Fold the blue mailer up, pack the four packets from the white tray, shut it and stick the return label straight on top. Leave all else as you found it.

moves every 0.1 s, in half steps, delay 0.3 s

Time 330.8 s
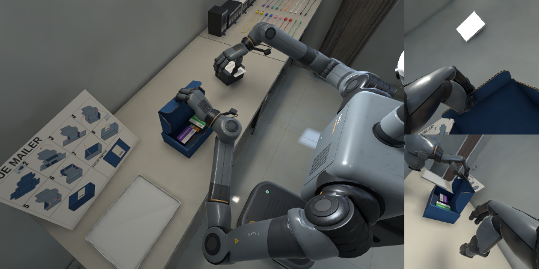C557 R521653435466593485415463462062t517508624i527586625m506587625r484586621e635648426 L476636380428538557530592476000t516462622i524449624m506449624r487449621e506660260

L490538508515502521500
L492526508503502505500
L495508505486500482500e500500494
L498496501475500469500
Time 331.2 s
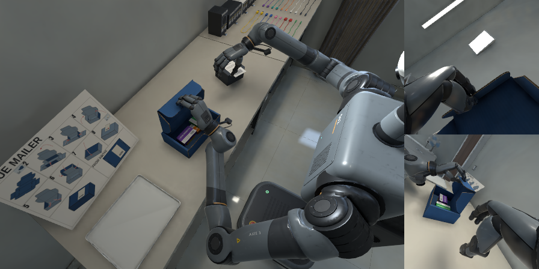C557 R521653435466593485415463462062t517508624i527586625m506587625r484586621e635648426 L475640380422511561508599493000t516463623i524449624m506448625r487448621e509663260

L498490501474500466500
L495486503474500466500
L493484504472502466500t505471486i499516492r500503499e489488510
R496500501 L491482504474500466500e481478516
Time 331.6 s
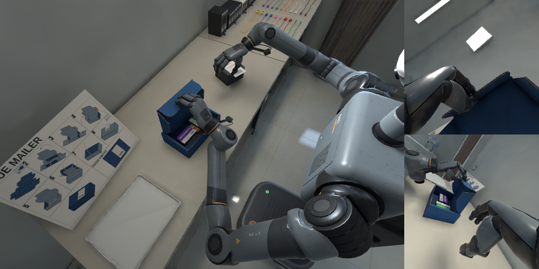C557 R521653435466593485415463462062t517508624i527586625m506587625r484586621e635648426 L475639380424524560518597485000t516463623i524449624m506448624r487448621e508663260

L491480504476500467500e477472525
L495486505480500474500
L498494501
L500500500497500497500
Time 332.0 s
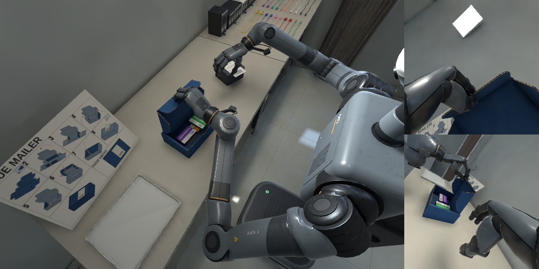C557 R520653435466593485415463462062t517508624i527586625m506587625r484586621e634648426 L474635381433551554540586468000t517463623i524450624m506449624r487449621e506660262

hold
hold
R477538486505508487500t500494500i500505500m500505500r500505500 Lt502484494i499508497m500504498r500501500
R453574473511516474500t500489500i501510500m500510500r499510500 Lt500499500i500501500m500501500r500500501
